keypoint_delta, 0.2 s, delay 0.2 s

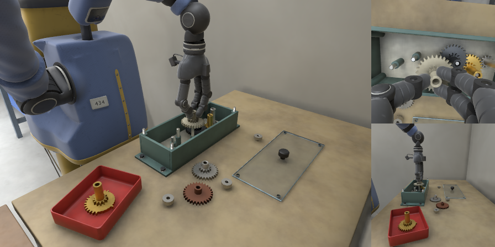R 23 342 703, 0 100 0, 65 0 76, 5, tips 0 -14 175, 15 14 177, -15 12 177. Base. Camera 1283, 0 48 88, 100 0 0

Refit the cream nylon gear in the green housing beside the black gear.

R500508501502499503497499495t500513494i500490496m500491496 B500500500
